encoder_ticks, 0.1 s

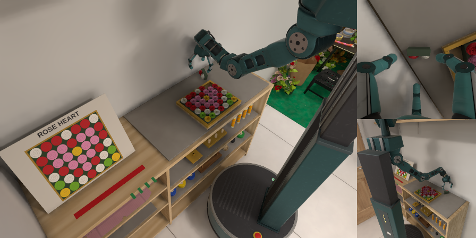R joints 30 37 60 -33 -67 -126, 537 -333 855, 6 -6 -100, -19 98 -7, 95, tips 0 -56 152, 48 28 153, -48 28 152. Torso joints 699. Base. Camera 129 765 1731, 29 -58 -76, -89 -45 0
2390,2468,2733,1671,1287,619,95,0,-56,152,48,28,153,-48,28,152,699,0,0,2048

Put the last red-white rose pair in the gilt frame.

2391,2470,2706,1672,1308,625,95,0,-56,152,48,28,153,-48,28,152,699,0,0,2048
